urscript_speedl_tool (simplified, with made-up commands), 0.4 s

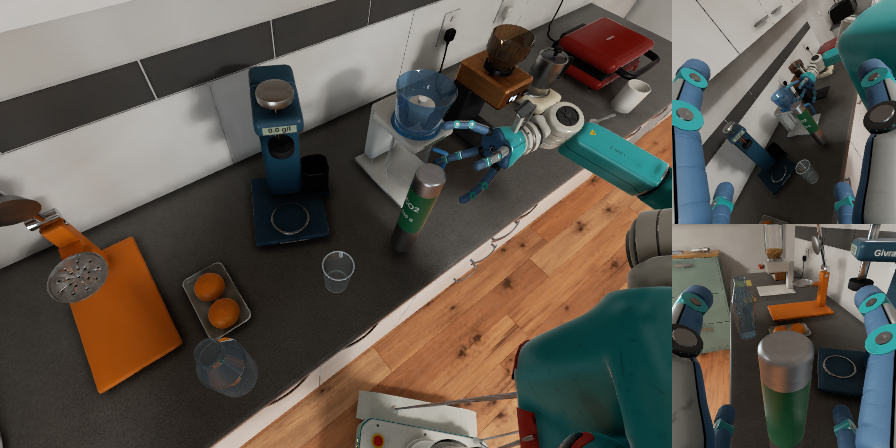R 247 460 429, -92 14 -36, -16 71 69, 126, tips 0 -71 123, 71 0 123, 0 71 123, -71 0 123. L 47 213 -146, 41 7 91, 90 -18 -39, 126, tips 0 73 123, 73 0 123, 0 -73 123, -73 0 123. Camera 772, 4 85 53, 100 -5 0

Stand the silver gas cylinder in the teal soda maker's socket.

right: speedl(in_tool([-0.043, 0.045, 0.087, 0.22, 0.21, -0.01]), a=5)
right: rq_move(45)
right: set_thumb([0.000, 0.025, 0.005])
right: set_index([-0.040, 0.000, 0.008])
right: set_middle([0.000, -0.040, 0.008])
right: set_ring([0.040, 0.000, 0.008])
left: speedl(in_tool([0.000, 0.000, 0.000, 0.00, 0.00, 0.00]), a=5)
left: rq_move(0)
left: set_thumb([0.000, 0.000, 0.000])
left: set_index([0.000, 0.000, 0.000])
left: set_middle([0.000, 0.000, 0.000])
left: set_ring([0.000, 0.000, 0.000])
